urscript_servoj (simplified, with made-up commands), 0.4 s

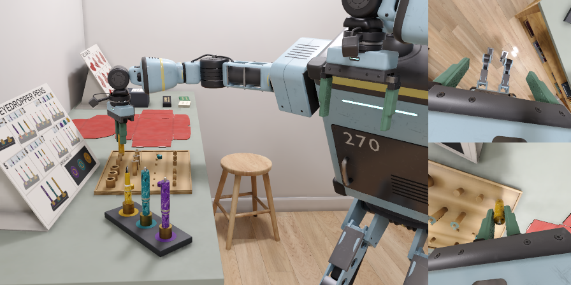R joints 2 87 25 56 90 -86 -25, 327 -784 67, 1 0 -100, -17 -99 -1, 19. L joints 148 21 -82 108 -58 98 -89, 363 41 326, 0 0 -100, 0 -100 0, 110. Torso joints 382. Base. Camera 1083 393 526, -68 -66 -32, -71 71 2
right: servoj([0.0310, 1.5144, 0.4309, 0.9844, 1.5624, -1.5014, -0.4385])
right: rq_move(211)
left: servoj([2.5916, 0.3681, -1.4305, 1.8880, -1.0037, 1.7101, -1.5459])
left: rq_move(0)
set_torso([0.382])
set_base([0.000, 0.000, 0.0000])

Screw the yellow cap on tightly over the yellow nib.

right: servoj([0.0994, 1.4947, 0.5822, 1.1100, 1.4335, -1.6915, -0.4613])
right: rq_move(220)
set_base([0.000, 0.000, -0.0001])
